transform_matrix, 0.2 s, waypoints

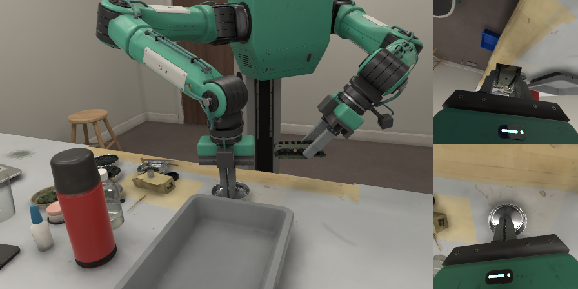R 594 -453 764, 0 0 -100, 47 88 0, 3. L 611 -267 834, -31 -57 -76, 88 -47 -1, 45. Camera 1147 -675 1122, -87 32 -38, 36 93 -6
right matrix: -0.881 0.473 -0.002 0.594 0.473 0.881 0.002 -0.453 0.003 0.000 -1.000 0.764; gripper: 0.003
left matrix: 0.354 0.884 -0.306 0.611 0.677 -0.468 -0.568 -0.267 -0.645 -0.006 -0.764 0.834; gripper: 0.045

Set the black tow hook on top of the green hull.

right matrix: -0.881 0.473 -0.003 0.594 0.473 0.881 0.003 -0.453 0.004 0.001 -1.000 0.780; gripper: 0.000
left gripper: 0.039
